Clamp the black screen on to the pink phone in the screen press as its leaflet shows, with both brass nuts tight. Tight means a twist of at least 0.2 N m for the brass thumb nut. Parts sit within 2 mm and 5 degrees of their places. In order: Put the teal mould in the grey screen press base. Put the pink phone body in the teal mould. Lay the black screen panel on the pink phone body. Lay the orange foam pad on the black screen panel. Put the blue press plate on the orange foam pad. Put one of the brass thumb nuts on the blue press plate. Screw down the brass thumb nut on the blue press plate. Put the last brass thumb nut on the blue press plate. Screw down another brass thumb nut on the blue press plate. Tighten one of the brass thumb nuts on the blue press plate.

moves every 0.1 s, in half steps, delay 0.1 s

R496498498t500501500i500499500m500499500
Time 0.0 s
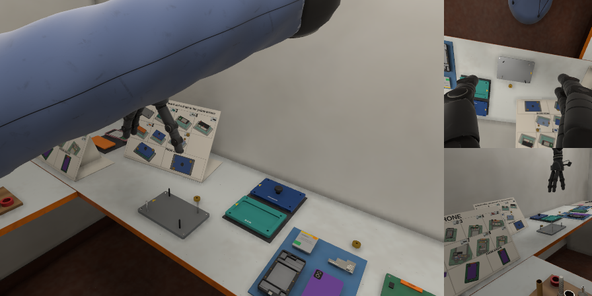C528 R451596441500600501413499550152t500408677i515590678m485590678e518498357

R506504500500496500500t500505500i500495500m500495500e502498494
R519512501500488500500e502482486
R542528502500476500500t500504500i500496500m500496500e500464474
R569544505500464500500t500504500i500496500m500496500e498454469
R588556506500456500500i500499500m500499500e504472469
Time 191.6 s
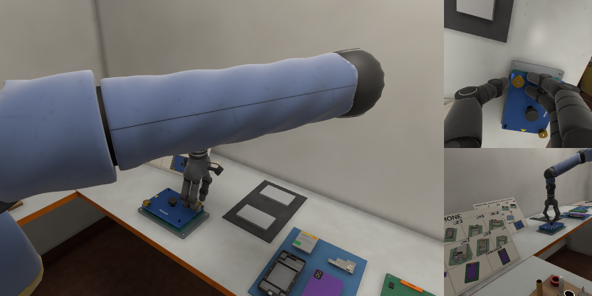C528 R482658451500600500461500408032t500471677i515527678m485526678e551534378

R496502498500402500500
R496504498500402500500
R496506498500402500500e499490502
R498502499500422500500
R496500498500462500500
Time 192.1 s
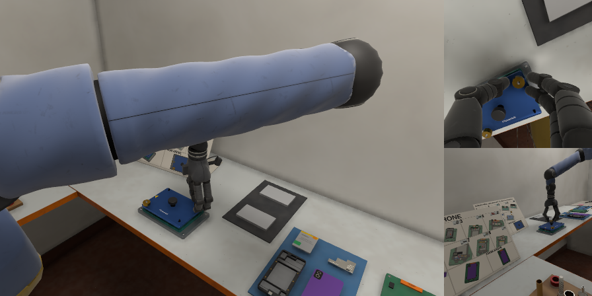C528 R482659451500600500548500412032t500472677i515527678m485526678e550530380

Rt500501500
hold
hold
Rt500506500i500495500m500496501
hold
Ri500495500m500496500
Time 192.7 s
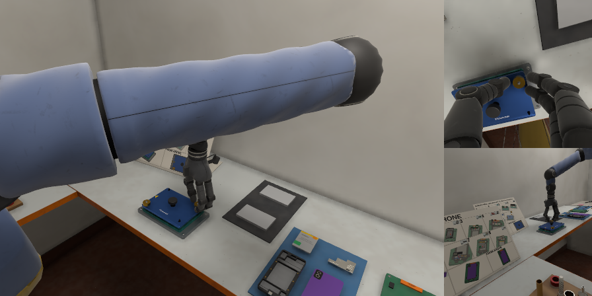C528 R482659452500600501556501417028t500474677i515525678m485525678e550530380

Rt500506500i500495500m500494500
R499500497498522499500t500505500i500495500m500494500
R499500497499560497500t500505500i500495500m500495500
R501500498501588498500t500500499i500495500m500494500
R501502498500598500500i500500499m500494500e506522490
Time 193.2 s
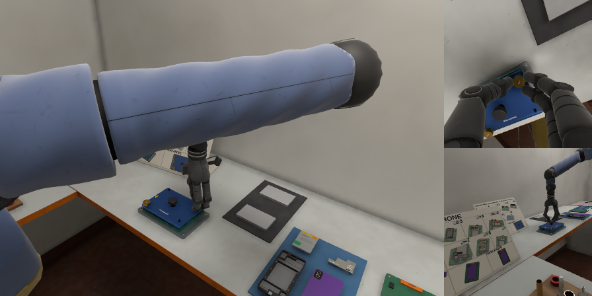C528 R482659452500600501532500405016t500480677i515519679m485518678e550531380

R501502498500600500500t500503499i500498499m500499499
R500500500499600497500t500509498i500496499m500498499e503514499
R500500500499600497500t500514496i500493498m500496498
R501500498500600500500t500515495i500491497m500492497
R500500496500600500500e507516488
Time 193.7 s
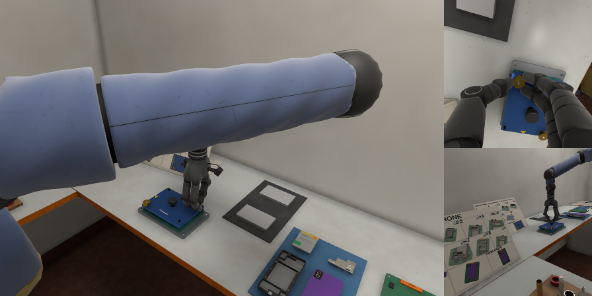C528 R482660452500600500446500416014t500480677i515517678m485516678e551535379

R500500494501598498500
R498500495501598498500
R498500495500600500500
R498500495500600500500
R498498495498600499500e503510497
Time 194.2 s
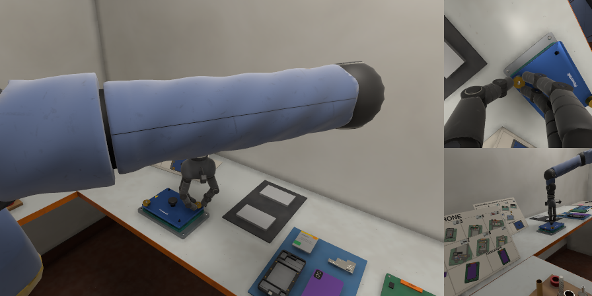C528 R483660452500600501401500489013t500480677i515517678m485515678e552539377

R496498494498598499500
R496500494500598500500
R496500494500600500500e505516493
R496498494500600500500
R495498496501598498500
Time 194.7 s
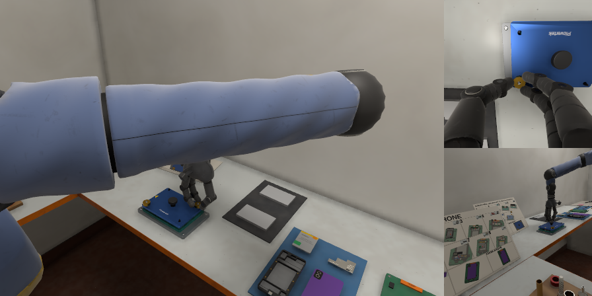C528 R483660451500600500429500570013t500481677i515517678m485515678e552542376

R493500497501598498500e501516498
R493500497500600500500e502514496
R494498498500600500500e502514494
R492500499500594500500t500510496i500493498m500495498
R486500498499562502500t500505498i500494499m500502501
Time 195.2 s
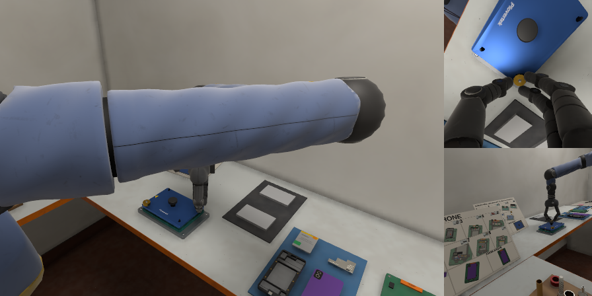C528 R484660450501600500508499600014t500479678i515521678m485510676e553545375

R480500501t500501499i500496499m500507502
Rt500499499i500498499m500508502
Rt500498499i500499499m500507501
Rt500497500i500501500m500506501
Rt500495499i500504500m500509500
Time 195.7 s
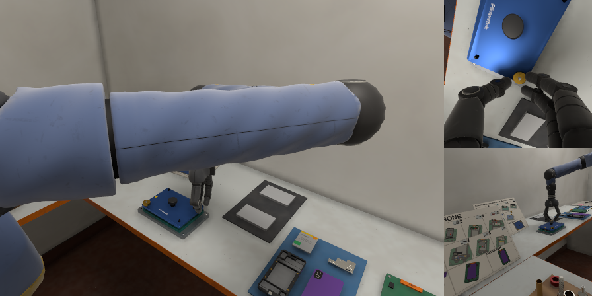C528 R485660450502600500524500597023t500475677i515523678m485518678e553546375

Rt500495499i500505500m500508500
hold
Ri500505501
R485498505501500503500t500500499
R485494505501468503500t500505499i500500501m500497500
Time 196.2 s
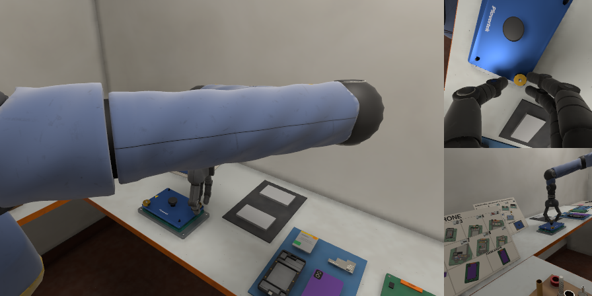C528 R484660450502600500524500597035t500468677i515526677m485526678e552546375

R486490503500432504500t500510498i500496500m500494499e502492494
R493488501500412504500t500515496i500492498m500491497e503486493
R500490500499406502500t500500501i500500501m500503500
R501496498500406500500i500503501m500505501
R500496500500406500500t500493502e502490501
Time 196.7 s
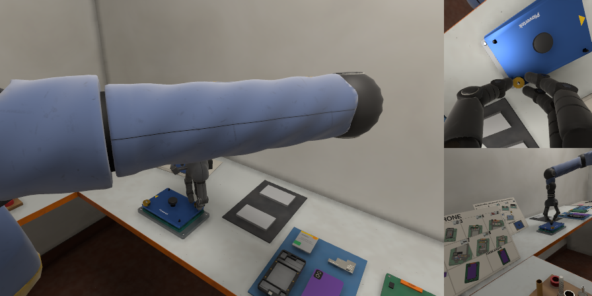C528 R482658451500600500456500590023t500477675i515523677m485522677e552543376

R500496500499404502500
R497496501500404500500e503486499
R498496499500404500500
R496498500500404500500
R497498501500406500500e500492500
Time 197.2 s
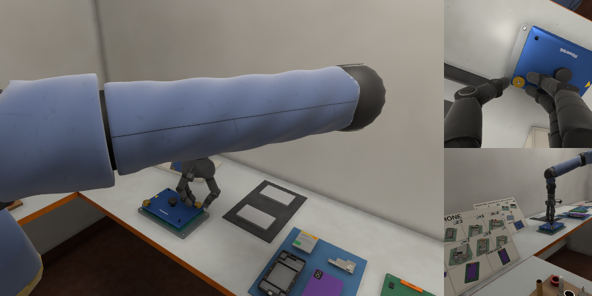C528 R483658451500600500403500524031t500472676i515526678m485526678e552540376

R498500499500404500500
R498500499500404500500e497492503
R496502500500404500500
R496504500500404500500e498490504
R497502501500428500500
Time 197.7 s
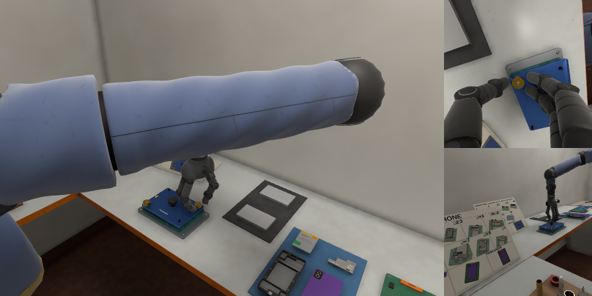C528 R482659451500600500420500440031t500472676i515526678m485526678e552537377

R498500499500466500500
hold
hold
Rt500501500
R497498501t500505500i500496500m500496500
hold
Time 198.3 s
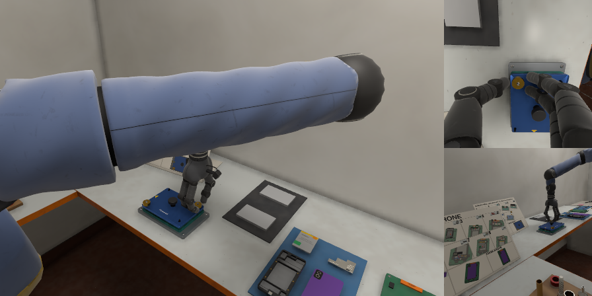C528 R483660451500600500437500423031t500472676i515526678m485526678e551536378

R497498501t500505500i500496500m500496500
R497498501501508498500t500505500i500496500m500496500
R497502501501540498500t500505500i500496500m500496500
R498504499500574500500t500505500i500496500m500496500
R499504497500592500500t500499500i500496501m500496501
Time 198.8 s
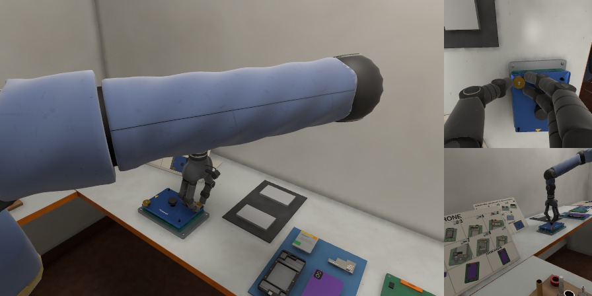C528 R483660452500600500428500431019t500479677i515520678m485520677e551537378

R499504497500596500500i500502501
R498504499501596498500m500497501e503510497
R498504499501596498500t500508497i500498499m500499499
R498506499499596497500t500517494i500490497m500492497
R499504497498596499500t500526489i500482493m500486494
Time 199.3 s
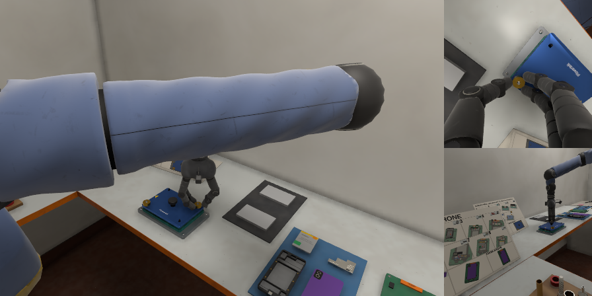C528 R483660452500600501400500509017t500478677i515518678m485517678e552540377

R499502497501596498500t500526488i500483493m500485494
R498502499501590498500
R498500499501558498500
R498498499t500519492i500487496m500489496e500476506
R499496502t500506498i500496499m500496499e500470506
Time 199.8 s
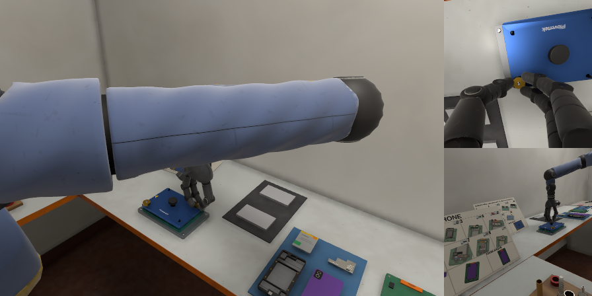C528 R483660451500600500434500575012t500481676i515516676m485515676e553545375

Rt500499500i500501500m500501500e499488502
Rt500498500i500502500m500502500
Rt500498500i500503500m500504500
Rt500497500i500504500m500505500
Rt500494500i500508501m500507501
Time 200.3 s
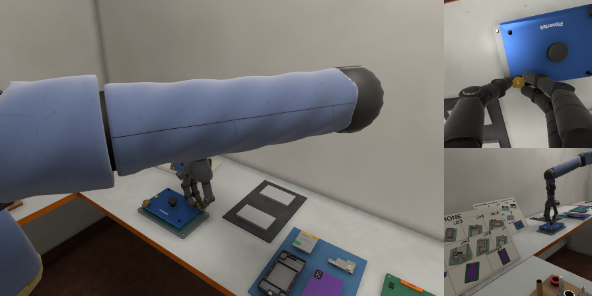C528 R483660451500600500435500576018t500478677i515518677m485517677e552541377

Ri500509501m500507501
Rt500497500i500509501
Ri500508501
R496498498500494500500m500502501
R496496498500460500500
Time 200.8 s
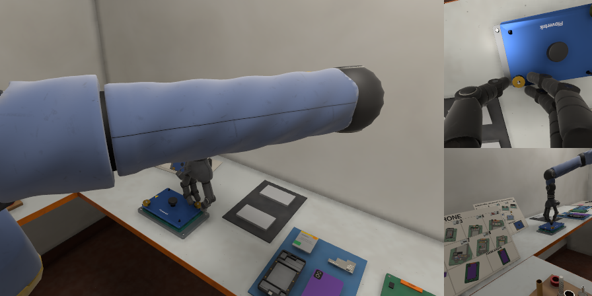C528 R483660451500600500435500576031t500472677i515527677m485525678e552541377

R496492498500424500500i500503501e500486500
R496490498500406500500i500499501m500501500
R496490500500402500500i500497500
R496494500500400500500i500496500
R497496501500402500500e496486505
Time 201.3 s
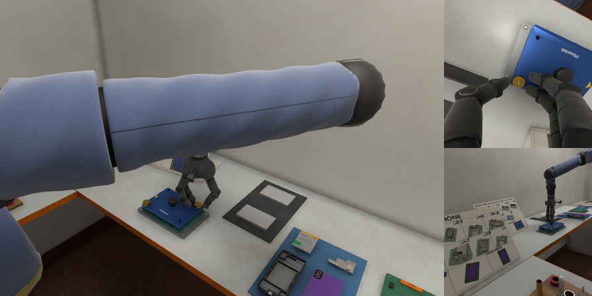C528 R483659451500600500402500522033t500472677i515530679m485526678e552538377

R498500499500402500500
R496502498500402500500
R496504498500402500500e495492507
R496504500500418500500
R497500501500456500500
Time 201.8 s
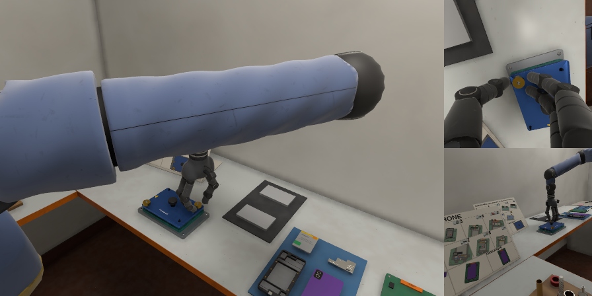C528 R483660451500600500423500436032t500472677i515527678m485527678e551535378

hold
Ri500499500
hold
Rt500506500i500495500m500495500
hold
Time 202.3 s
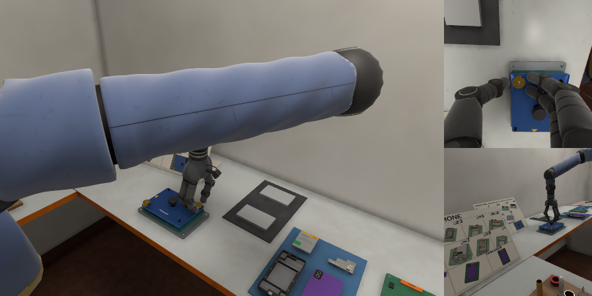C528 R482660452499600500437500422032t500472677i515527678m485527678e551534379

Rt500506500i500495500m500495500
Rt500506500i500495500m500495500
Rt500501500i500495500m500495500
Ri500495500m500495500
Ri500495500m500495500
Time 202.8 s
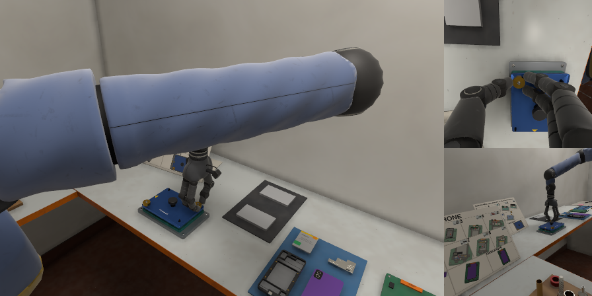C528 R482660452500600500437500422018t500478677i515520678m485519678e551534379

Ri500495500m500495500
R498500499501520498500i500499500m500499500
R500504500501556498500t500510497i500494498m500495498
R501506498501584498500t500520492i500488495m500488495e505516493
R501506498500596500500t500527487i500483492m500482492
R498504499500598500500t500525488
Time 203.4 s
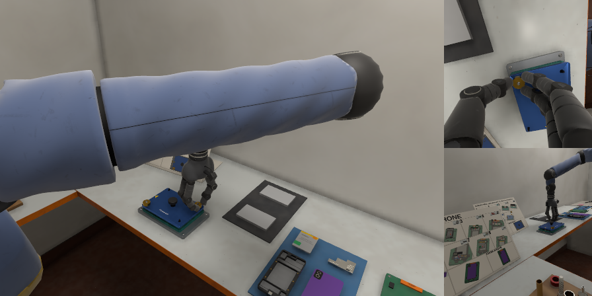C528 R483660451500600500415500448014t500479677i515515677m485516677e551535378

R498504499501598498500m500482493
R498502499501598498500t500524489i500484494
R497502501501598498500
R499502502501598498500e503508499
R499502502498598499500
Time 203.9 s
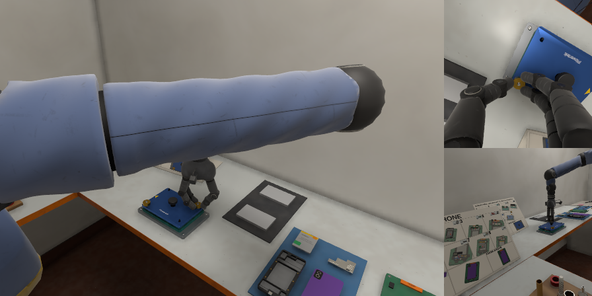C528 R483660451500600501405499531011t500480676i515514677m485515677e552541376

R501502503498582499500e502506501
R501498503501546498500
Rt500514495i500492497m500490497
Rt500501500i500499500m500499500e499486502
Rt500499500i500501500m500501500
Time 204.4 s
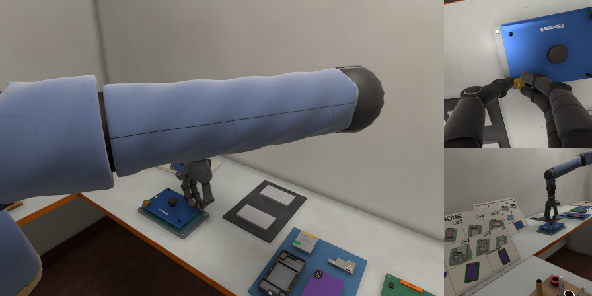C528 R483660451500600500434500575012t500480676i515514677m485515677e552541376

Rt500498500i500502500m500503500
R502498501t500497499i500504500m500504500
Rt500494499i500510500m500508500
Rt500491500i500513501m500510501
Rt500495500i500513501
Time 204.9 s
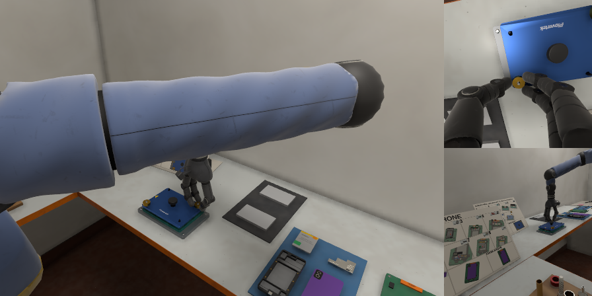C528 R483660451500600500435500576021t500476676i515519677m485520677e552539377

Ri500511501m500507501
Ri500508501m500505501
Ri500506501m500504501
hold
Ri500502501
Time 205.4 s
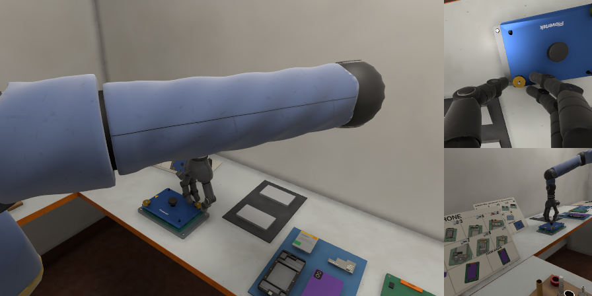C528 R483660451500600501435500576037t500470676i515532678m485529678e552538377

Ri500501501
Ri500500501
R498496499t500502500i500501500m500499500
R498484499t500505499i500497499m500496499e501486498
R494470500500494500500t500499500i500497500m500499500e497464503
R486456498500482500500e492448508
R472458499500464500500t500497501e489458515
R459470500498438499500e488474523
